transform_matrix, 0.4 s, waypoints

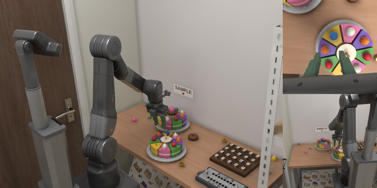R 461 40 143, 16 2 -99, 13 -99 0, 39. Base. Camera -555 -1050 999, 58 70 -41, 75 -66 -7
matrix: 0.979 0.127 0.161 0.461 0.125 -0.992 0.018 0.040 0.162 0.002 -0.987 0.143; gripper: 0.039
base: 0.000 0.000 0.000

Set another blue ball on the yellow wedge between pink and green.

matrix: 0.957 0.195 0.216 0.545 0.190 -0.981 0.044 0.168 0.220 -0.001 -0.975 0.138
